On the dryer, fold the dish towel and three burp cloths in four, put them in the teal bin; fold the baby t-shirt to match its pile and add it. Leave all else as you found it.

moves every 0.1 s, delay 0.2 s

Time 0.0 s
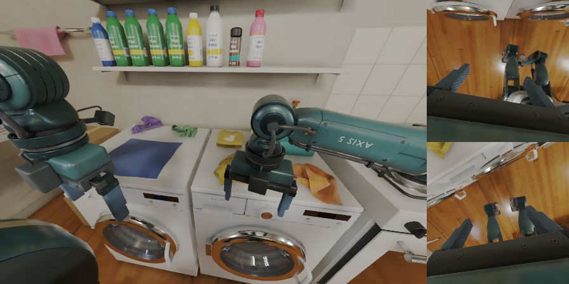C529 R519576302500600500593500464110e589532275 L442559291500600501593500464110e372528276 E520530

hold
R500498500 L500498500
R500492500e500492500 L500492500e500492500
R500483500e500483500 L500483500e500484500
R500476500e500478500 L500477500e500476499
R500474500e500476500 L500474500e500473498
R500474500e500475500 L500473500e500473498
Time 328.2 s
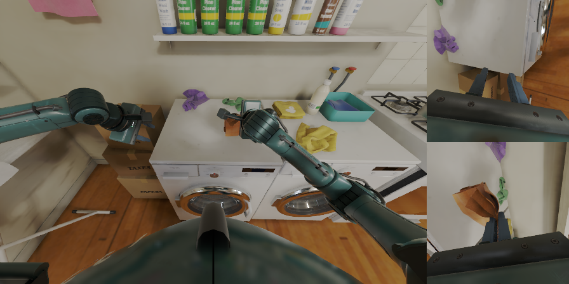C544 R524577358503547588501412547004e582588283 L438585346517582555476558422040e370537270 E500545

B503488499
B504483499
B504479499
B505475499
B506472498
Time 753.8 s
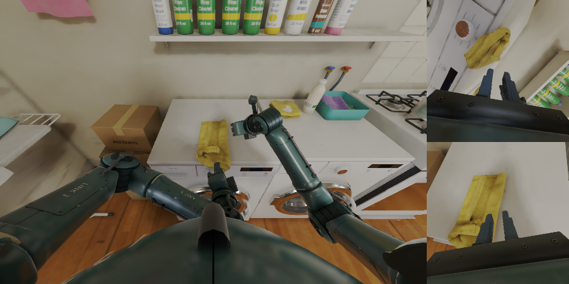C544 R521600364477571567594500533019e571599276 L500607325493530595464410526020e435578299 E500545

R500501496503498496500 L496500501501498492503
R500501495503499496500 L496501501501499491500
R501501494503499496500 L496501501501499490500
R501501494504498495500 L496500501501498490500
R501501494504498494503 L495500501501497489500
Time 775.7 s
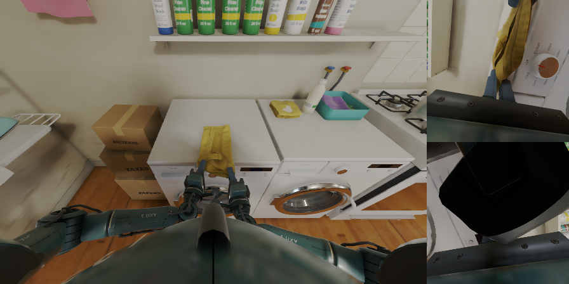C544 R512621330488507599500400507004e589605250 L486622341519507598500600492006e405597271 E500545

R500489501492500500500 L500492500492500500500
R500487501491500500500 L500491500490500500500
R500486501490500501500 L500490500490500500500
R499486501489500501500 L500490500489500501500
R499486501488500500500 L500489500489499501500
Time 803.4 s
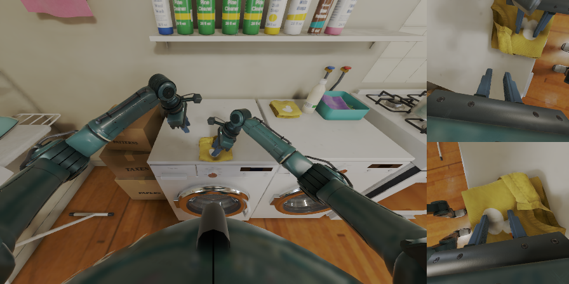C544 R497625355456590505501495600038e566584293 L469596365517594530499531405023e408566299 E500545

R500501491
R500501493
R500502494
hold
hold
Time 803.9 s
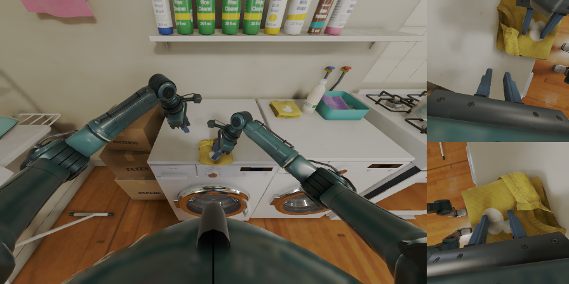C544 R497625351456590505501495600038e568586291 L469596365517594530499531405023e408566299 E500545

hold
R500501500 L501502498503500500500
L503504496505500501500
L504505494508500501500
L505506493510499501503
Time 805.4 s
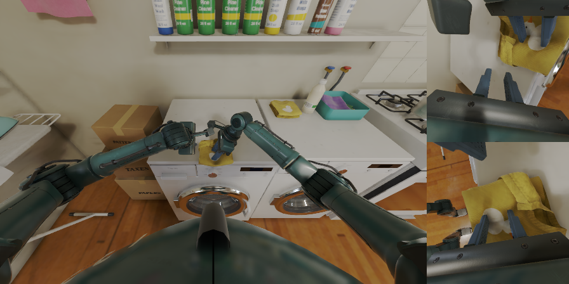C544 R497625350456590505501495600038e568586290 L477605356510570570498571430027e403578289 E500545

L511511496513499501500
L510512498510500501500
L508514502506500501500
L505515504
L503514506
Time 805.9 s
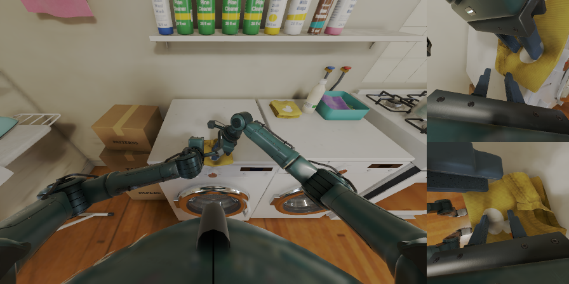C544 R497625350456590505501495600038e568586291 L483611354508551585496586449029e407586286 E500545

L501511507
L500506505
L500502502
hold
hold
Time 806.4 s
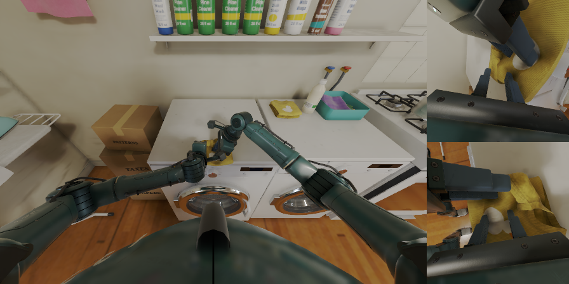C544 R497625350456590505501495600038e568586290 L485617357507550587496587451029e410588285 E500545

L500501502
L501501504
L501501505
L501501506499500500500
L500501508
L500500509
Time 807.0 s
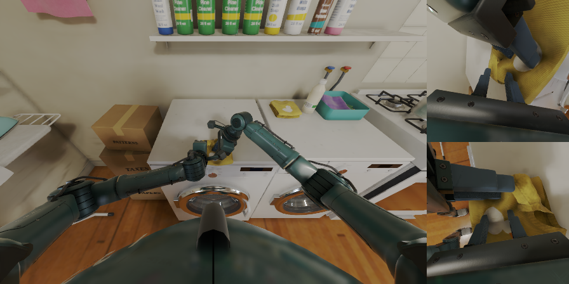C544 R497625350456590505501495600038e568586290 L485617358507550586496587450029e410588285 E500545

L500500509
L500500509
L500500508
L500500507
L500500506
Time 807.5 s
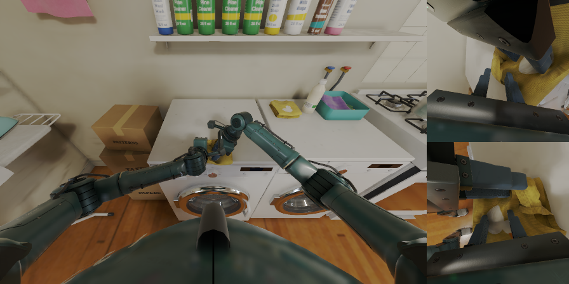C544 R497625350456590505501495600038e568586291 L485617362507551586496586450029e412588287 E500545

L500500505
hold
hold
hold
hold
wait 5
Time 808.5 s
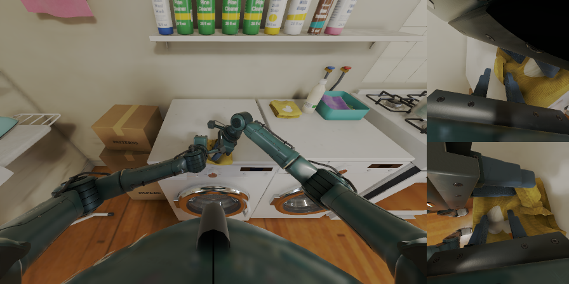C544 R497625350456590505501495600038e568586291 L485617365507550586496586450029e412587288 E500545

hold
hold
hold
hold
hold
R500501500
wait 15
L500500501
L500499502
L500498503
L500498504
L500498505501499500500
L500498506
L500499505
L499499504
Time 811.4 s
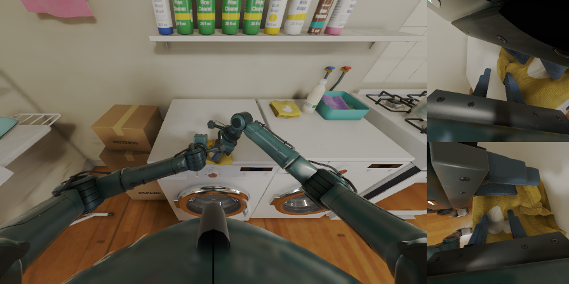C544 R497625350456590505501495600038e568586290 L485616366507550586496587450029e413587288 E500545

hold
hold
hold
hold
L500501501500501500497
L500501502500501500494
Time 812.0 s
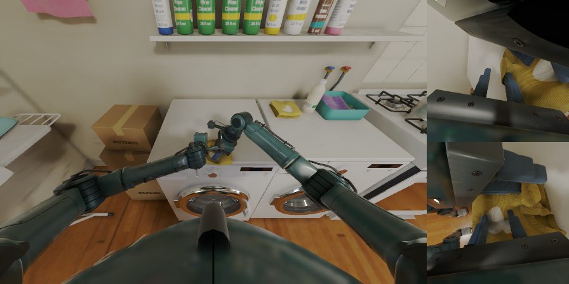C544 R497625350456590505501495600038e568586290 L485616368507550586496587450029e413586289 E500545

L500501503
L500501503499500500495
L500501501e499497502
L500502500500500500494e499498501
L500503499e499500500
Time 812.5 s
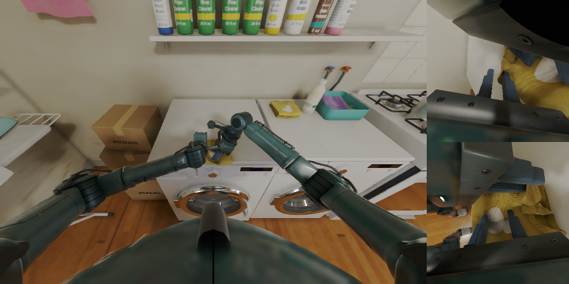C544 R497625350456590505501495600038e568586290 L485616369507550586496586450018e413586289 E500545

L500503499500500500487
L500503498
L500504498
hold
hold
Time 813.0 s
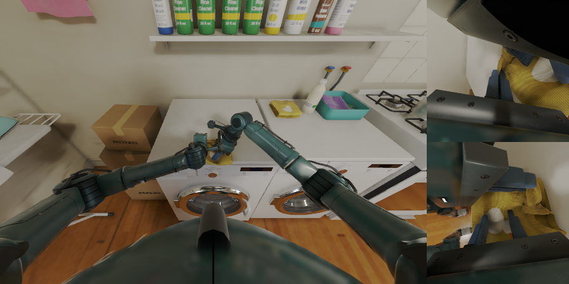C544 R497625350456590505501495600038e568586290 L485617368507550586496586450002e413586289 E500545

hold
L500499501498500499500
L499498502495501498500
L498497503493501498500
L498497503492501499500
L499496503491500498500
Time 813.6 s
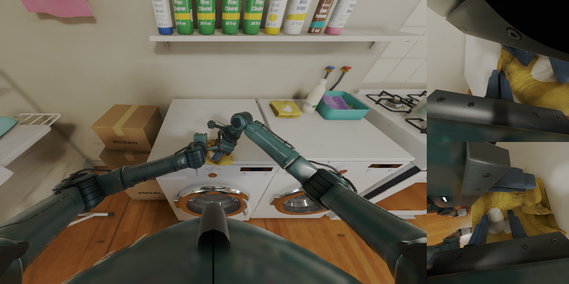C544 R497625350456590505501495600038e568586290 L485617368509553585497585447002e413585289 E500545

L499496504490501497500
L499497505489501498500
L498497506488501498500
L499498505487502498500
L498499505487503497500
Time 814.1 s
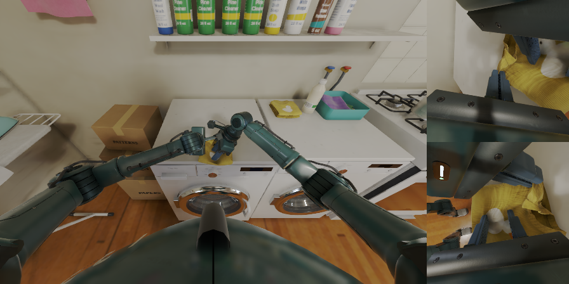C544 R497625350456590505501495600038e568586291 L484616370512566574499575434002e412581293 E500545

L498499506487503497500
L499499506487502498500
L499499505487502498500
L499502504487501498500
L499503505488501498500
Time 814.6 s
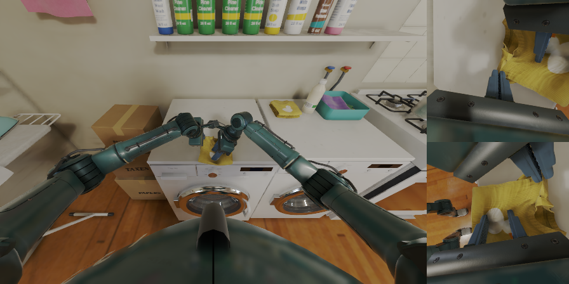C544 R497625350456590505501495600038e568586290 L484615373518581556499557418002e414575297 E500545

L500503504489501498500
L500502504491501499500
L499502503492501499500
L499502502493501499500
L499501502494500499500
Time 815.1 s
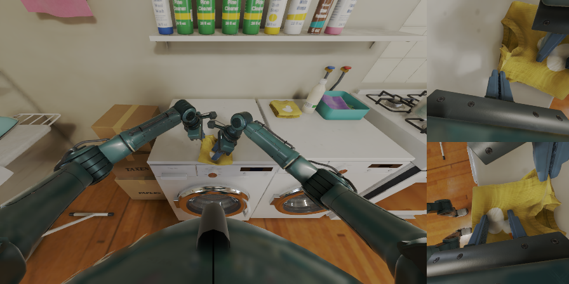C544 R497625350456590505501495600038e568586290 L483616375522590538499539408002e419572301 E500545

hold
L500500501
hold
hold
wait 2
L500503501499500500500
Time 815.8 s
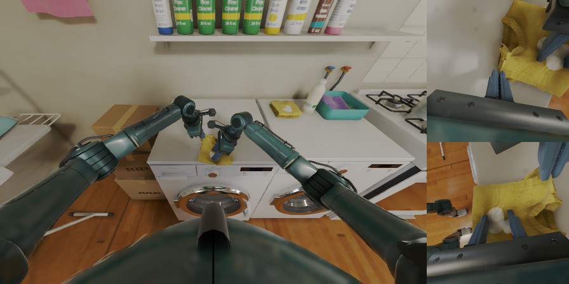C544 R497625350456590505501495600038e568586290 L483616375524593530499531405002e422570302 E500545

L500505501497500500500
L500506502497500501500
L500505502497500501500
L500505501497500501500
L500505502497500500510
L500503502498500500505
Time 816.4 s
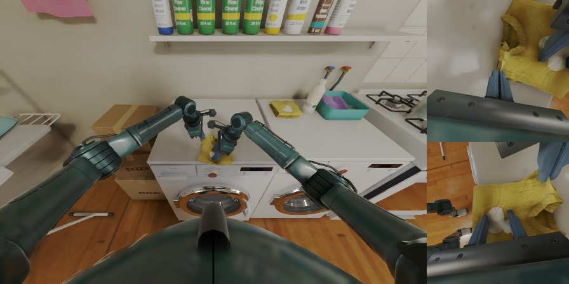C544 R497625350456590505501495600038e568586290 L483619376523594527498528404002e425570303 E500545

L500501502499500500505
hold
L500500501501500500506
L500500501
L500501501500500500500
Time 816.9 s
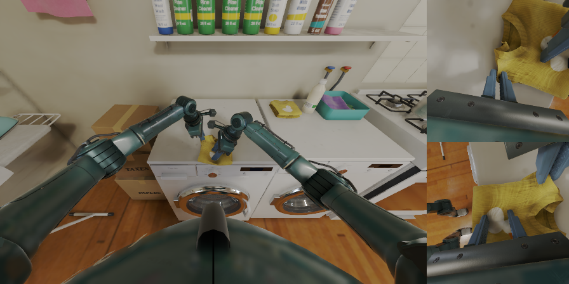C544 R497625350456590505501495600038e568586290 L483620377523595523498524403009e427569303 E500545

hold
hold
hold
L499498502501500500500
L499495503502500500500
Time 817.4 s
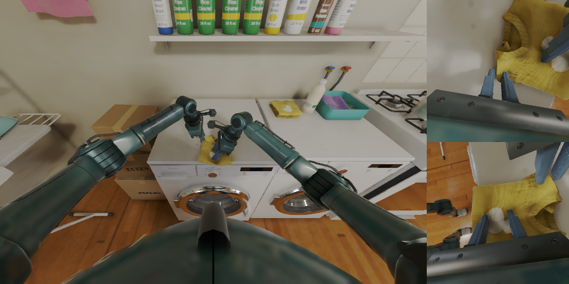C544 R497625350456590505501495600038e568586290 L483620377523595523498524403015e427569303 E500545

L499493504503500500500
L499492504504500500500
L497491504504500500500
L495489502505500500500
L494488502505499500500
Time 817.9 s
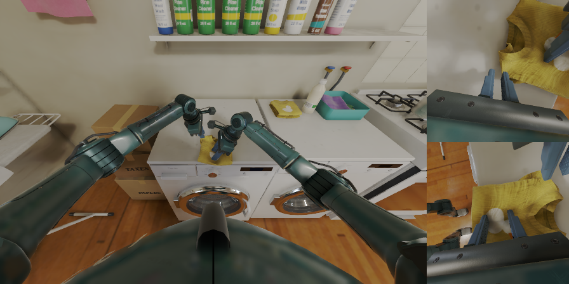C544 R497625350456590505501495600038e568586290 L483617379523593528498529404014e426569303 E500545

L494488501505500500500
L493488499504500500500
L492490496503500500500
L491492493502500500500
L492492492502500500500e484497496
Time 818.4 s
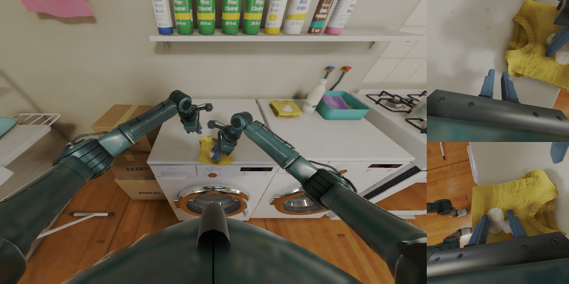C544 R497625350456590505501495600038e568586290 L480610379523591536499537407014e420568302 E500545

L492492493
L492493493501500500500
L493494494
L494495495
L495495496501500500500
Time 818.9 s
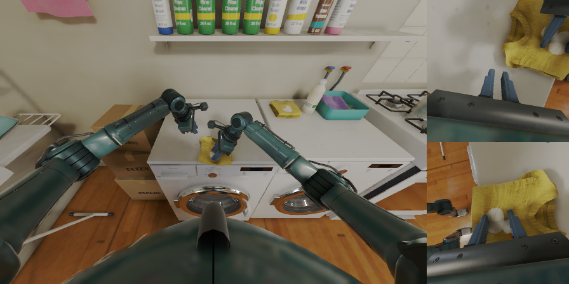C544 R497625350456590505501495600038e568586290 L475606375523589539499540408014e412567300 E500545

L496496496
hold
hold
hold
R501496499 L496498497
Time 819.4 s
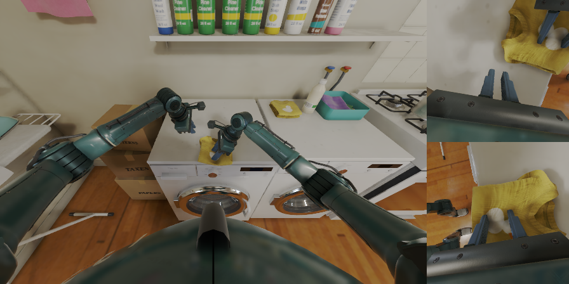C544 R497625350456590505501495600038e568586290 L473604373523589540499541409014e409567299 E500545

R501490499 L492495494501500500504
R502485499 L489492492503500500500
R502482498501500501503 L488491491503500501505
R502482497503501500500 L487491490503499501500
R502484496505501499500 L487491489503499501500
R502489493509501498500 L487492488
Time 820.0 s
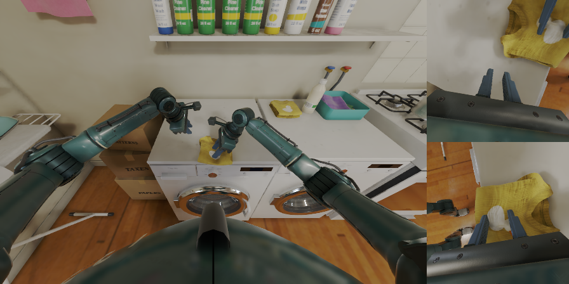C544 R497620350456590505501495600041e570585291 L469601370522588542498544410020e404567296 E500545

R502493490512501497504 L487493488502500500503
R502494489514501496500 L486493487503500500500
R502492489515501496500 L485492486504500501500
R502492488516501496500 L485492485503500501500
R502493487517501496504 L485492485503500501504
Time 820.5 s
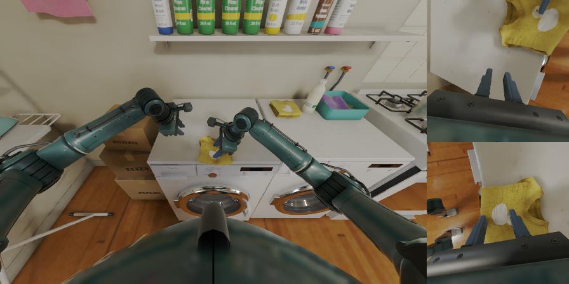C544 R498614346460589522503477597045e576587288 L462597364521586547499548412023e394566291 E500545

R501496487518502496500 L485492485503499501500
R501500488518502496503 L485493485503499501500
R501504488518502496500 L486494485503499501500
R501506489518503496503 L486494485503500501503
R500507488518503497500 L486494485503500501500
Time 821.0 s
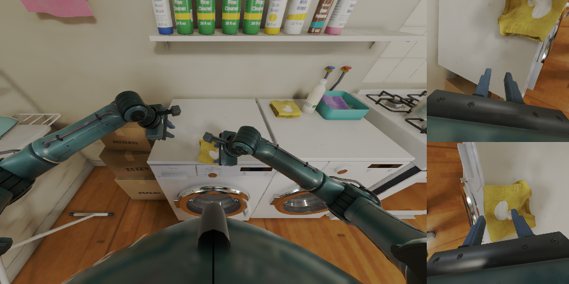C544 R499611339468580550502448585052e582590281 L454593356519583553499554416027e385565283 E500545

R500507488518504497500 L486494484503499501500
R501507488519504497500 L486495484503499501500
R500506489519503497505 L487494485502499501503
R501508492518503497500 L488495487502499500500
R501509495517503498500 L490496489502500500500
